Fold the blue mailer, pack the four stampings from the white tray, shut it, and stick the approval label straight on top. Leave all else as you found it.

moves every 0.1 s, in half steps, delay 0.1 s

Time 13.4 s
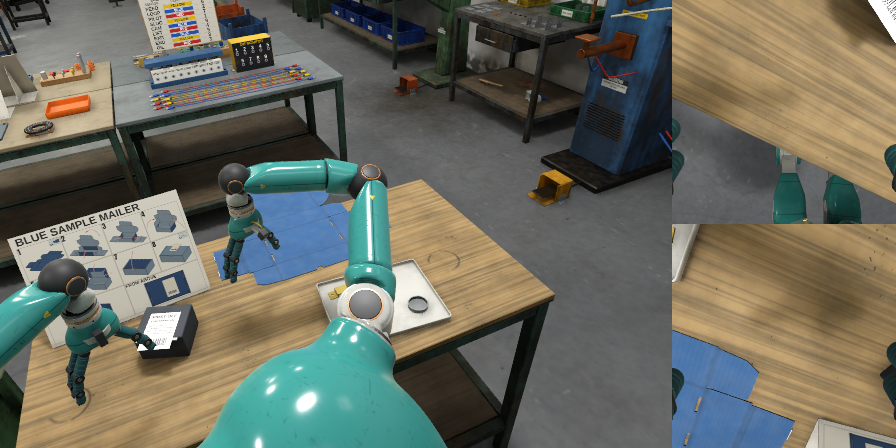C537 R436689469500600500433500426126t500425646i512574647m488574647e509643477 L381684387500600499567501574126t500575645i512426647m488426647e350639320

hold
R500494500 L500494500
R500480500e499498503 L502482499e496504506
R500464500501500502500e497490503 L502466499501500502500e494500511
R502452499503500501500e498476501 L500452500e498484507
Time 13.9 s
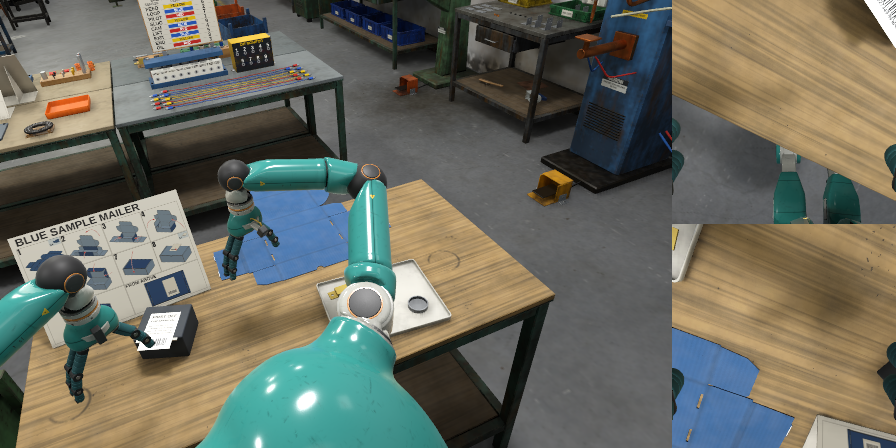C537 R436686469499600500433500426126t500425646i512574647m488574647e509643477 L381681387500600500567500574126t500575645i512426647m488426647e350640321

R502444499e497466497 L502444499501500502500e503474507
R501442497501500502500e498462494 L501442497e506470504
R501450497e502460493 L500450500501500502500e508464499
R502456499e501456491 L502456499e510460494
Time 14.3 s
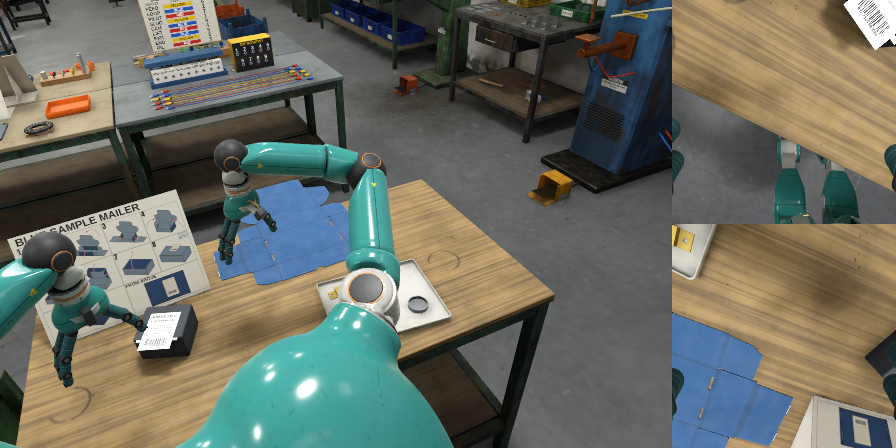C537 R436673468498600501433499426126t500425646i512574647m488574647e509636476 L381668387498600501567501574126t500575645i512426647m488426647e351634323

R500456500e502456489 L502458499e512462493
R500458500e501460487 L499458498e514464492
R500458500e502458484 L500458500e518462491
R500460500e504456481 L500460500e522460490
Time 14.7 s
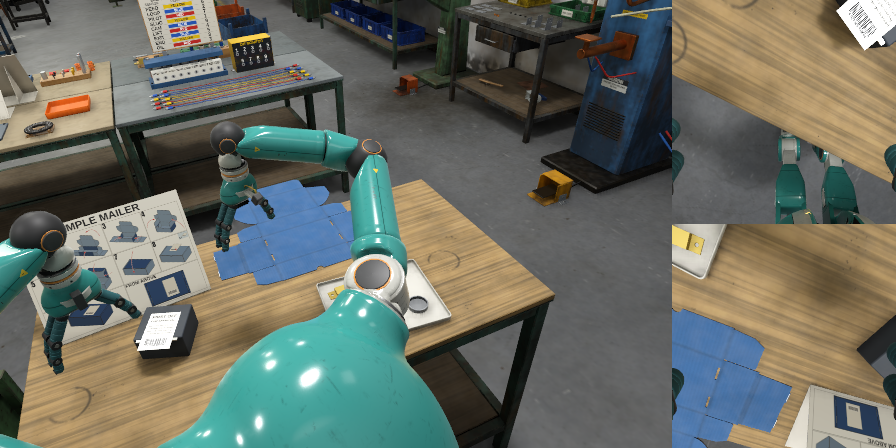C537 R436663468498600501433499426126t500425646i512574647m488574647e509626474 L381658387498600501567501574126t500575645i512426647m488426647e354626322

R500470500e501466480 L500470500e522470491
R498486501499500498500e498476479 L497484503499500498500e524478491
R495502504499500496500e494488483 L496500506499500496500e519492495
R495512504e493502494 L495510504e507506502
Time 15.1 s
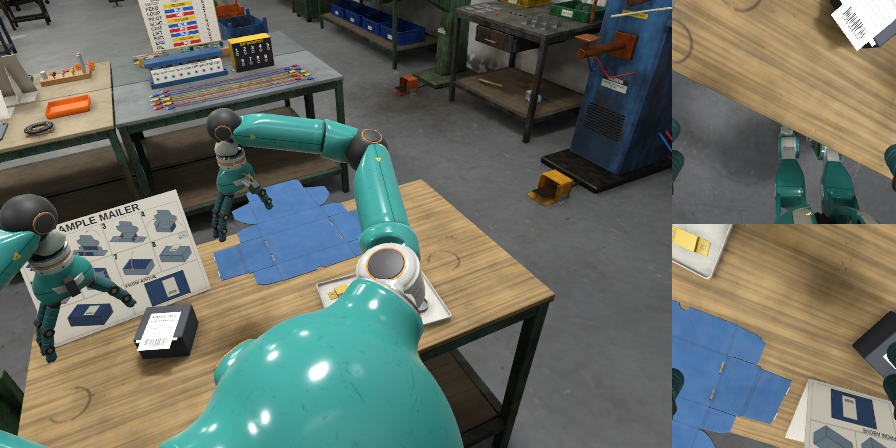C537 R436657468498600501433500426126t500425646i512574647m488574647e509618469 L381652387499600500567501574126t500575645i512426647m488426647e359618320

R499512503 L496510501
hold
R502488499501500502500 L502490499501500502500
hold
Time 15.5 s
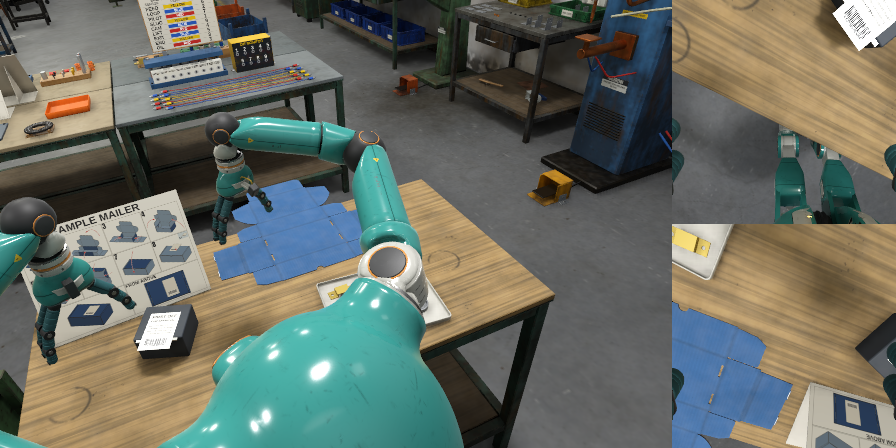C537 R436659469500600500433500426126t500425646i512574647m488574647e508619469 L380654387500600500567500574126t500575645i512426647m488426647e360620320

L502498499
B499498499
B498495498
R502498499 B496493497
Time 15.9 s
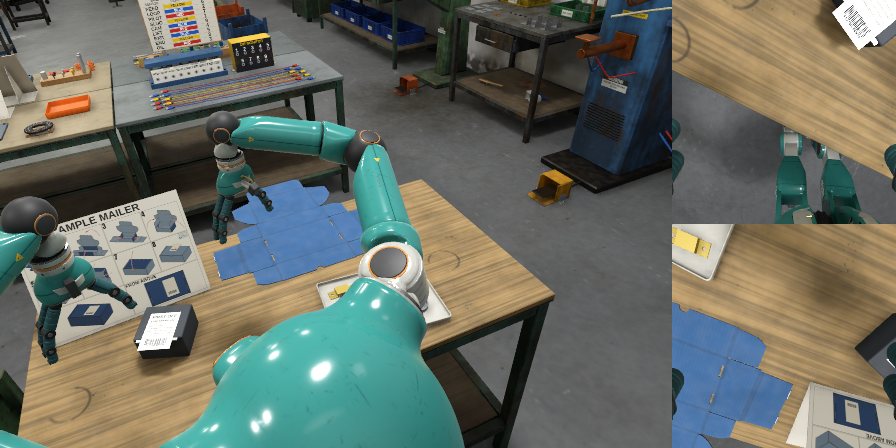C537 R436659469500600500433500426126t500425646i512574647m488574647e509619469 L381654388500600499567501574126t500575645i512426647m488426647e360619320

B495491497
B494489496
B493487495
B492486494
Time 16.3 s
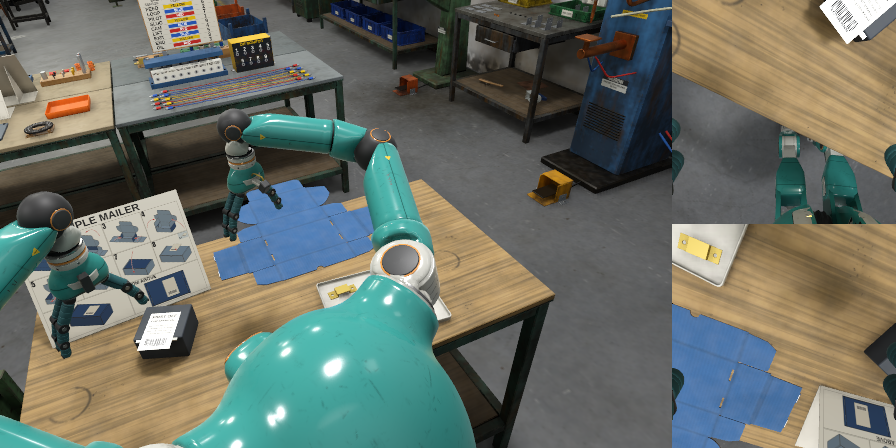C537 R442659471500600500432500427126t500425646i512574647m488574647e514619470 L386654390500600499568501573126t500575645i512426647m488426647e364619323

B492484493
B491481493
B489479492
B488478491
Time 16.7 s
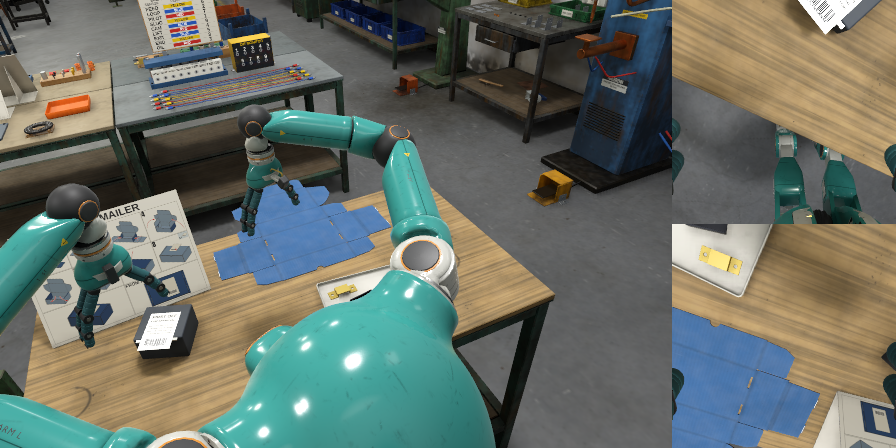C537 R453659475500600500430500428126t500425646i512574647m488574647e524619472 L395654395500600499569501572126t500575645i512426647m488426647e371619328

B487476490
B486474490
B485473490
B485471489
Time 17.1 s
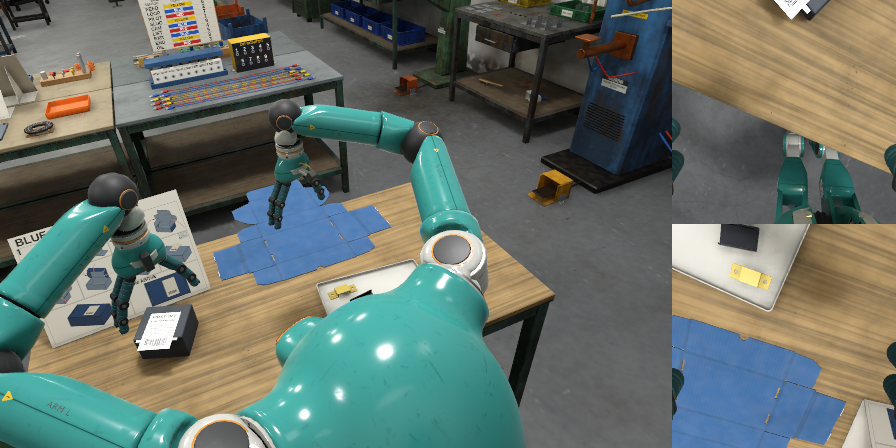C537 R469659480500600500428500430126t500425646i512574647m488574647e540619475 L409654402500600499572501570126t500575645i512426647m488426647e382619335

B484470488
B483468487
B482467487
B482466487
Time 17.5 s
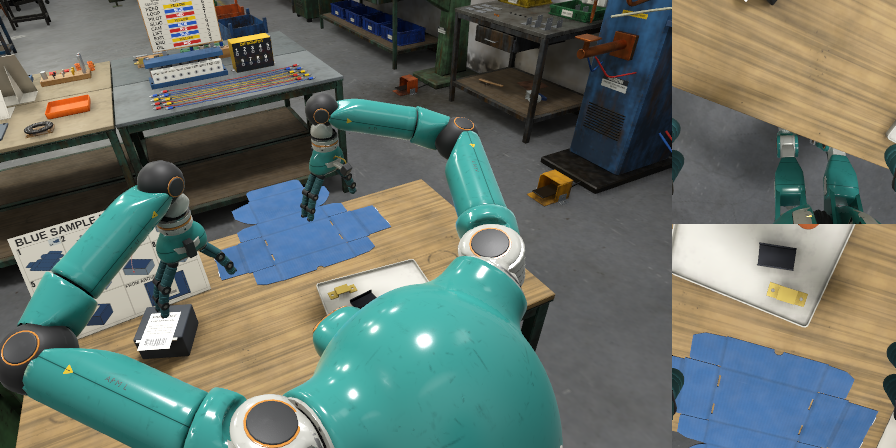C537 R492659486500600500425500433126t500425646i512574647m488574647e564619478 L429654411500600499575501567126t500575645i512426647m488426647e400619346

B482465486
B481464486
B480464486
B480463485
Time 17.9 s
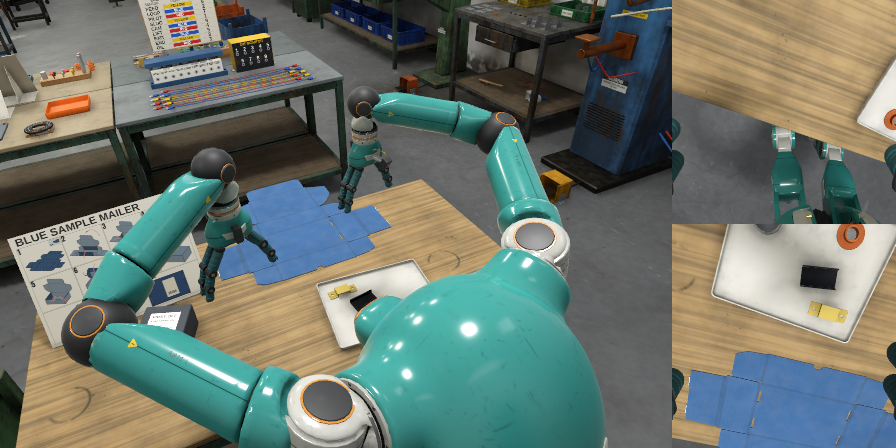C537 R515659491500600500423500437126t500425646i512574647m488574647e587619480 L449654419500600499577501563126t500575645i512426647m488426647e418619356

B479462485
B479461485
B479461484
B479461484
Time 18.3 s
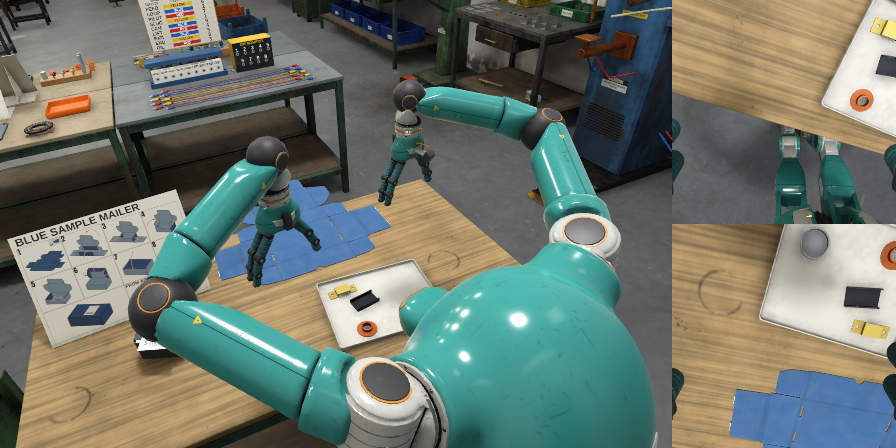C537 R537659495500600500420500440126t500425646i512574647m488574647e606619481 L468654426500600499580501560126t500575645i512426647m488426647e432619363

B479461485
B479461485
B479461484
B479461484
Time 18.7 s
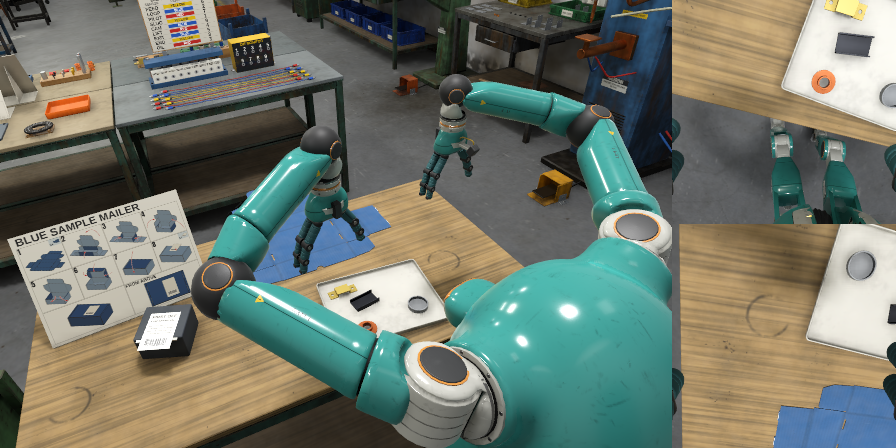C537 R564659499500600500417500444126t500425646i512574647m488574647e631619481 L491654433500600499583501556126t500575645i512426647m488426647e452619371

B479461485
B479461485
B480462485
B480463485
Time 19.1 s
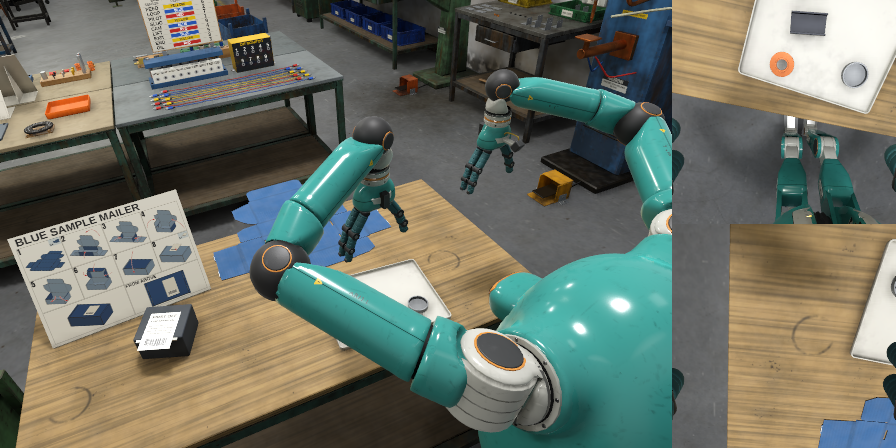C537 R593659501500600500414500448126t500425646i512574647m488574647e663619480 L517654439499600499586501552126t500575645i512426647m488426647e477619381

B481464486
B481465486
B481466486
B482466487
